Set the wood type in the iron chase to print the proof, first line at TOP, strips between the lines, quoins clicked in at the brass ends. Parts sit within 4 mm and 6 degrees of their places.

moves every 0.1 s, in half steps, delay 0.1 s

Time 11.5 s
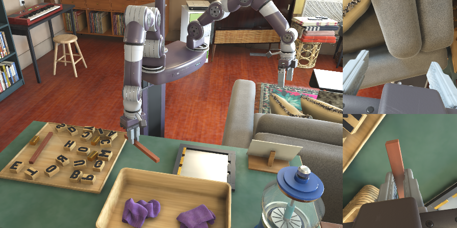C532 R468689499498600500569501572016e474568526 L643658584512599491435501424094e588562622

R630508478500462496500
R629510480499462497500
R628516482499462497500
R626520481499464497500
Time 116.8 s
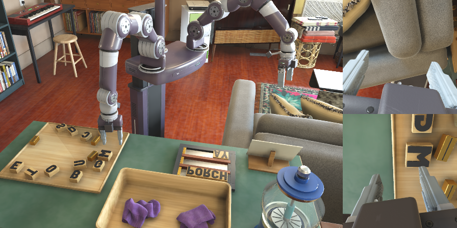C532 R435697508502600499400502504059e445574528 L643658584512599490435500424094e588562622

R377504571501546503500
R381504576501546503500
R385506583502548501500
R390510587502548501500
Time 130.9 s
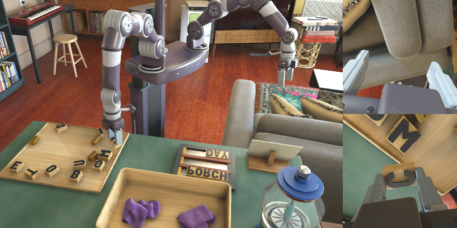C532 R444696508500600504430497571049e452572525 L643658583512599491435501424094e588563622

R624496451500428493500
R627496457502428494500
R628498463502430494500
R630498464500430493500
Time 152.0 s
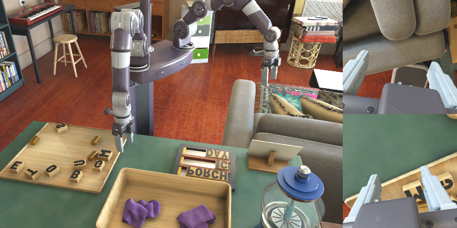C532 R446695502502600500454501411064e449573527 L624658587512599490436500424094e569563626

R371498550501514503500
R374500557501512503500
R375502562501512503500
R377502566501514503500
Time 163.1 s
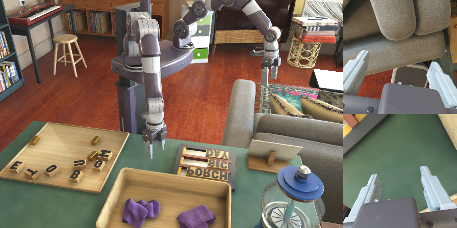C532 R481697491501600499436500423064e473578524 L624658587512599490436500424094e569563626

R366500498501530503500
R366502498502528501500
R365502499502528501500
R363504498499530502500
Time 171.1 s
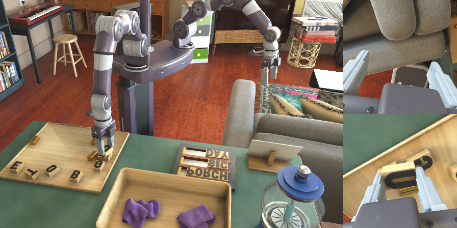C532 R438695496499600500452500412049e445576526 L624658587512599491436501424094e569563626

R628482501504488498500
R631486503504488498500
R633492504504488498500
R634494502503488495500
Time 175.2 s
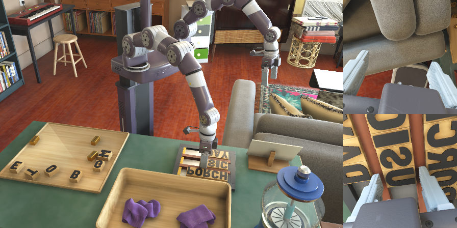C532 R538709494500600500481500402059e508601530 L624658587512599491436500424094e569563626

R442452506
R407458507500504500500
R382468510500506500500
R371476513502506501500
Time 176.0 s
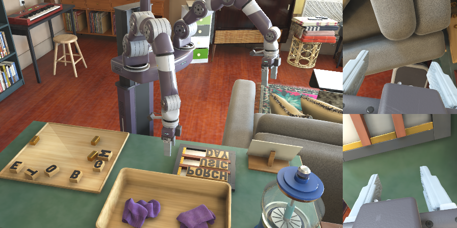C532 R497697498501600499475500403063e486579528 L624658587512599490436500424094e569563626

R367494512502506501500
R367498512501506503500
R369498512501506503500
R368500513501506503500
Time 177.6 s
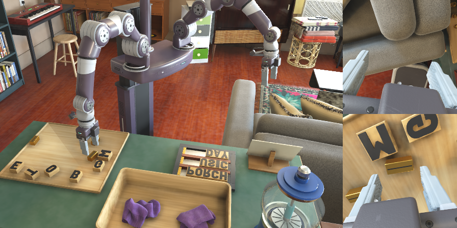C532 R414704504500600499462500408063e427583529 L624658587512599491436501424094e569563625

hold
R501514503502500501496
R501530503
R501532503
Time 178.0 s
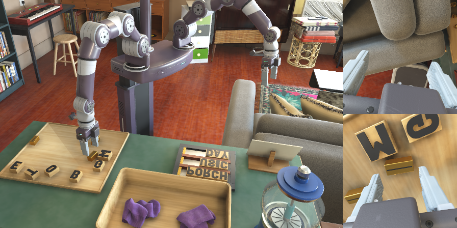C532 R414706504500600500462500408059e427584529 L624658587512599490436501424094e569563626

R501524503
R499514502
hold
R499500502
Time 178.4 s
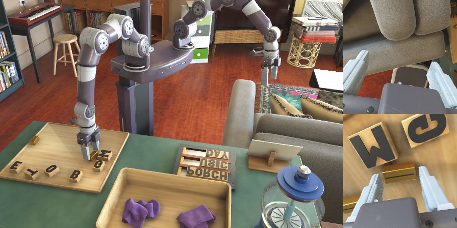C532 R414711504500600500462500408059e426589527 L624658587512599491436501424094e569563626

R501498503500502500480
hold
hold
R499498502
hold
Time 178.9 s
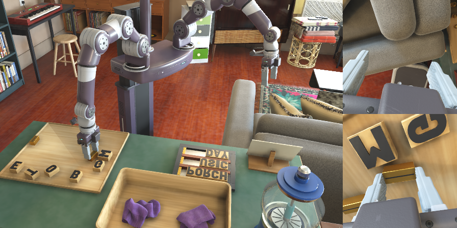C532 R414711504500600500461500408048e426589527 L624658587512599491436501424094e569563626

hold
R499478502498498499500
R502458501
R516446501498498499500
R537446495500498500500
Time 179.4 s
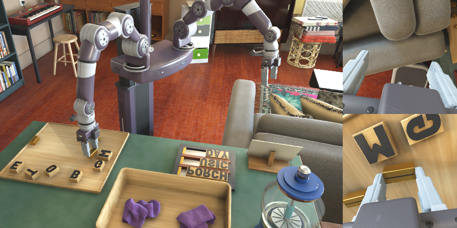C532 R414706504500600499462499408048e427586528 L624658587512599491436501424094e569563626

R571454486500496500500
R601464479498494499500
R618474478498492499500
R624480477498492499500
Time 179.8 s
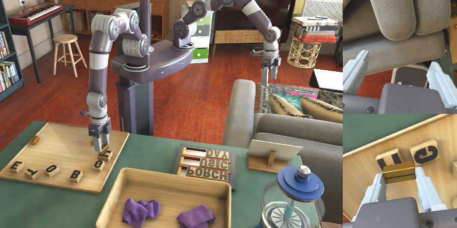C532 R434697500499600498465498406048e442576528 L624658587512599491436501424094e569563625

R624486477499492497500
R625488475499492497500
R624492477497494498500
R627494476497494498500
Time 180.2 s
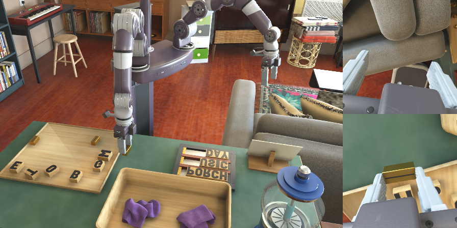C532 R457695495499600498470498405048e455575526 L624658587512599491436501424094e569563626

R627498476497492498500
R625500475498492499500
R626504474498492499500
R625506475497492498500
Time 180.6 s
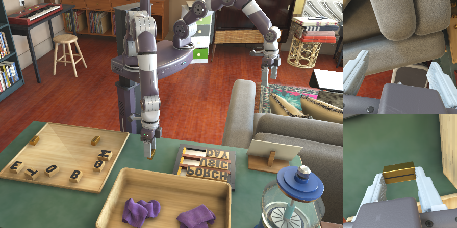C532 R486695488498600496476496403048e477578525 L624658587512599491436501424094e569563626

R619510476497494498500
R614516478498494499500
R595522482498494499500
R570526487
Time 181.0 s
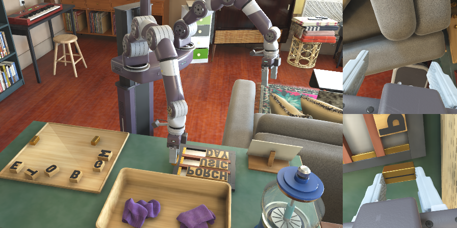C532 R508698484498600495480495402048e488584525 L624658587512599491436501424094e569563626

R538526493498498496500
R513524499
R500514500
hold
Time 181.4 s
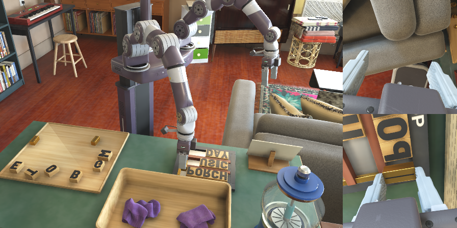C532 R515703483500600495481495402048e494592524 L624658587512599490436501424094e569563626

hold
hold
R497512501
R496524500501500503500
R497520501
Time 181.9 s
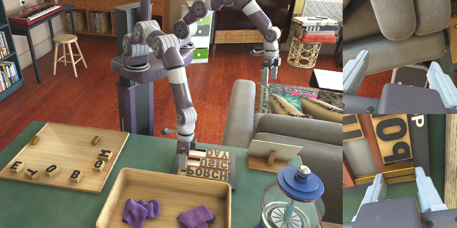C532 R514706482500600495481495402048e494595523 L624658587512599490436500424094e569563626

R502508504500500500500
R502506504504500498500
R499510502509500496500
R497510501
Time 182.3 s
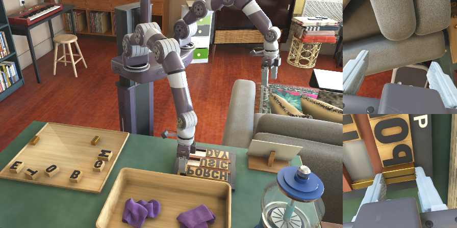C532 R515708482499600496481496402048e494597523 L624658587512599490436501424094e569563626

R496510502503500499500
R496512502
R499516502
R499518502
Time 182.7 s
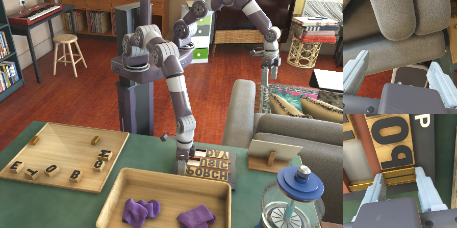C532 R514711482500600500481500402048e494600521 L624658587512599491436501424094e569563626

R499524502
R498524503
R498522503
R498510503
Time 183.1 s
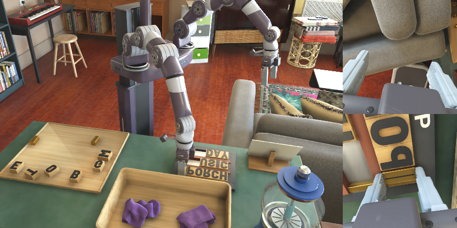C532 R514711482500600499481499402048e494601521 L624658588512599490436500424094e569563625

R498500503
R498498503
hold
hold
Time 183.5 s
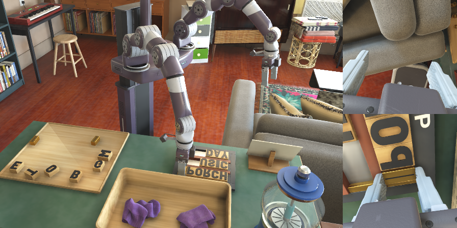C532 R514712482500600499481499402048e494600521 L625658587512599491436501424094e569563626

hold
R498496503
hold
R498494503
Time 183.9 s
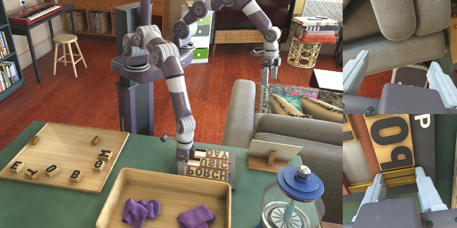C532 R514712482500600499481499402048e494600521 L624658587512599491436501424094e569563626

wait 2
R498496503
R498498503502500501510
R498498503502500501509
R499494502
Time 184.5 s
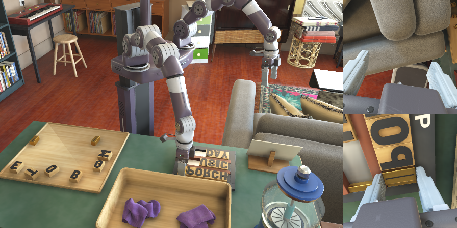C532 R514712482500600500481500402058e494600521 L624658587512599490436501424094e569563626

R502478501
R499460502500502500507
R481450507500510500500
R456450513500522500500
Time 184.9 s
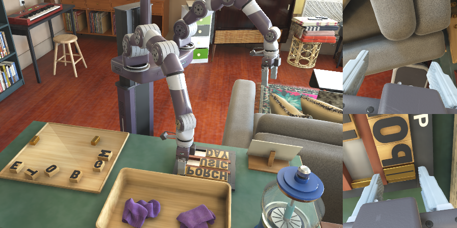C532 R514707482500600500480500402059e493597522 L624658587512599491436501424094e569563626

R425456521500538500500
R399464528500554500500
R381474533502562501500
R376480535502564501500
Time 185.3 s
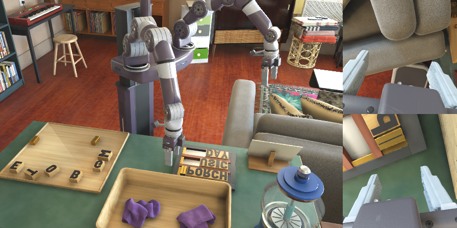C532 R500699486500600499456499410064e485584524 L624658587512599491436500424094e569563626

R375486536502566501500
R375490536502566501500
R372496537502566501500
R372498537501566503500
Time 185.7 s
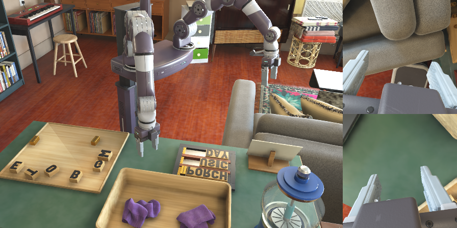C532 R474696493501600500420500440064e469577525 L624658587512599490436500424094e569563626

R375502536501566503500
R378506536502566501500
R387512532502560501500
R400514531502552504500
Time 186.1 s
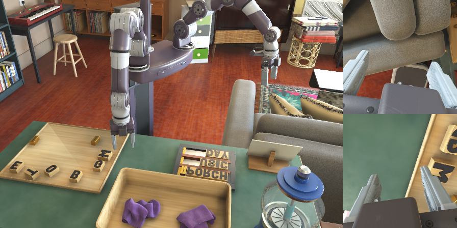C532 R448696500501600500401501484064e451575527 L624658587512599490436500424094e569563626

R420518525502542504500
R439522521501532503500
R461522513499520502500
R481520507
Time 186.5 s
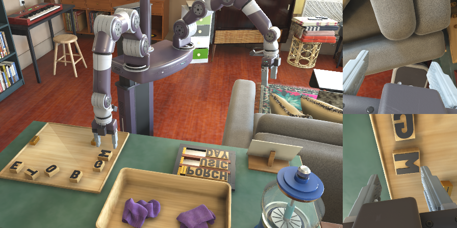C532 R431700505500600501401500516064e439578528 L624658587512599491436500424094e569563626

R493512503
hold
R501498503499502502500
hold
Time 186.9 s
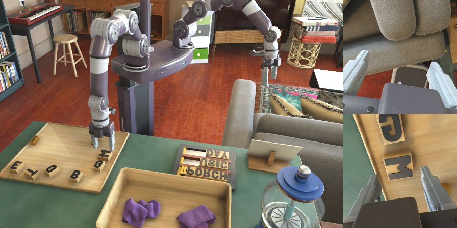C532 R428703506500600501402500519064e437580528 L624658587512599491436501424094e569563626

R498498503500500500500
hold
R499498502
hold
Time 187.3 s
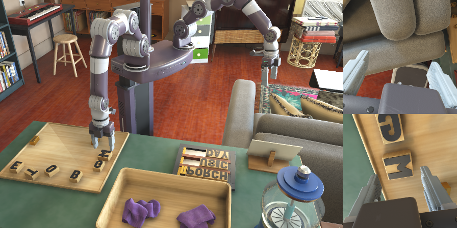C532 R428703506500600501402500520064e437580528 L624658587512599491436501424094e569563626

hold
R502518501500500500496
R503536499
R501538498498500499500
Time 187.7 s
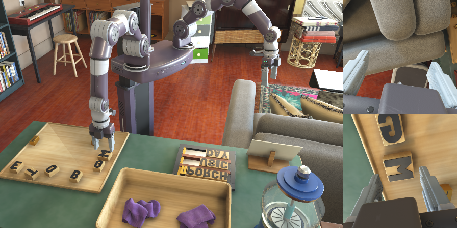C532 R429706506500600501402500520060e437582527 L624658587512599490436501424094e569563626

R500530500
R499518502
R500506504
hold
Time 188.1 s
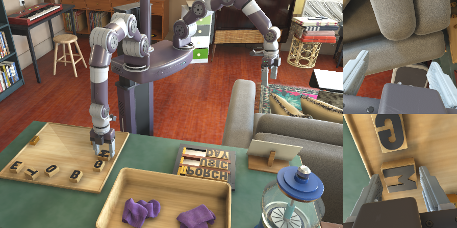C532 R429712505500600500402500520060e436588524 L624658587512599491436501424094e569563626

R501498503
hold
R499498502500500500479
hold
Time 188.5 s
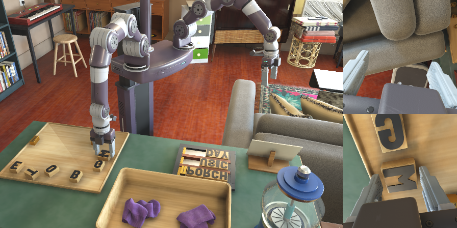C532 R429712505500600500402500520058e436588524 L624658587512599491436501424094e569563626

R501498503
R501498503
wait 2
R500478504
R502458504
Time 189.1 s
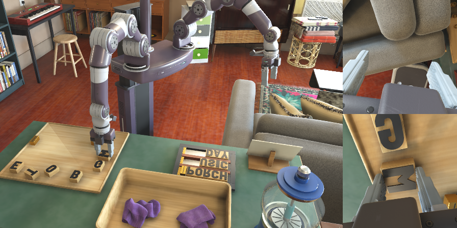C532 R429712505500600500402500520049e436588524 L624658587512599491436501424094e569563626

R513448501500494500500
R531448500502484501500
R564454496503470499500
R595464492504456498500
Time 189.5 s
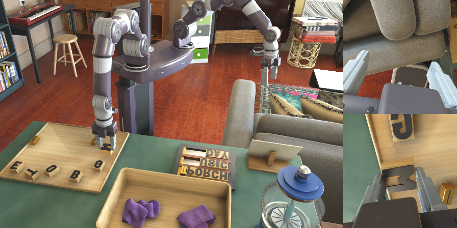C532 R436700505500600501400499508049e443578527 L624658587512599491436501424094e569563626

R615474490504446498500
R624480491502442497500
R627484494503442495500
R627488494504442493500
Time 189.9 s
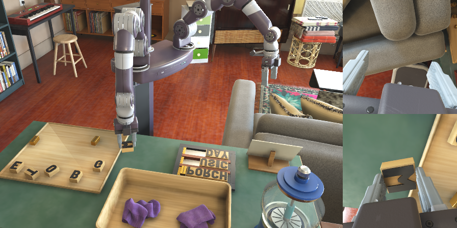C532 R458696503499600503404500473049e456575527 L624658587512599491436501424094e569563625

R627494491504442493500
R628496489503440495500
R630500490503440495500
R629502492503442492500
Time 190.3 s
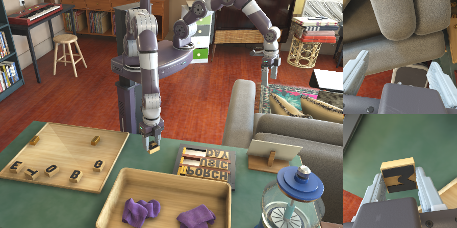C532 R488695500499600506427504432049e478577527 L624658587512599491436501424094e569563626

R629506492504442490500
R627508491503442492500
R614512492503446492500
R600516492501454491500
